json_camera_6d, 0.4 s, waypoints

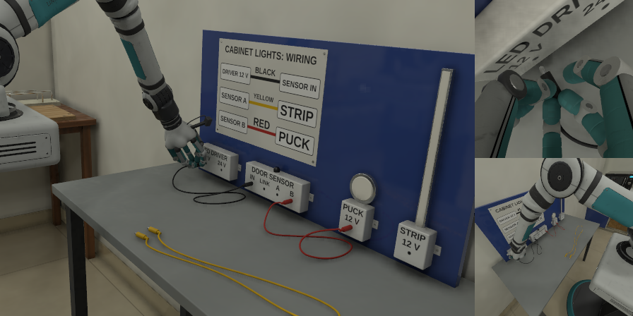R -135 12 1474, 36 75 56, -70 61 -37, 6, tips 0 -10 144, 27 -9 147, 9 8 144, -8 7 144, -27 -9 147. Base. Camera 1301, 5 -96 -29
{"arm": {"position": [-0.135, 0.012, 1.474], "rotation": [0.618, 0.256, -0.744, -0.699, 0.612, -0.370], "gripper": 0.006, "thumb": [0.000, -0.010, 0.144], "index": [0.027, -0.009, 0.147], "middle": [0.009, 0.008, 0.144], "ring": [-0.008, 0.007, 0.144], "little": [-0.027, -0.009, 0.147]}, "base": [0.000, 0.000, 0.000]}

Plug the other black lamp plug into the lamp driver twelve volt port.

{"arm": {"position": [-0.131, 0.012, 1.478], "rotation": [0.643, 0.252, -0.723, -0.703, 0.570, -0.426], "gripper": 0.000, "thumb": [0.000, -0.010, 0.144], "index": [0.026, -0.009, 0.147], "middle": [0.005, 0.007, 0.143], "ring": [-0.004, 0.006, 0.143], "little": [-0.027, -0.009, 0.147]}, "base": [0.000, 0.000, 0.000]}
